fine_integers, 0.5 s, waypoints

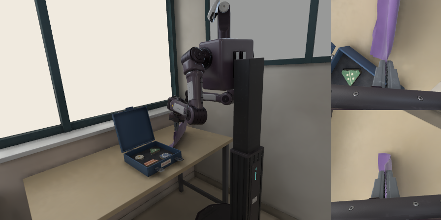R 564 -120 163, 21 7 -97, -76 -61 -21, 3. L 340 165 165, 22 0 -98, -76 -62 -17, 2. Base. Camera -679 909 612, 82 -53 -23, -56 -83 -7
56379,-11981,16267,-26787,12951,-2459,271,34008,16464,16469,-27317,13180,-3091,242,0,0,0

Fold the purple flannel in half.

51365,-15836,9267,-26796,12947,-2427,490,28435,11781,9469,-27372,13214,-3079,0,18,-64,-4
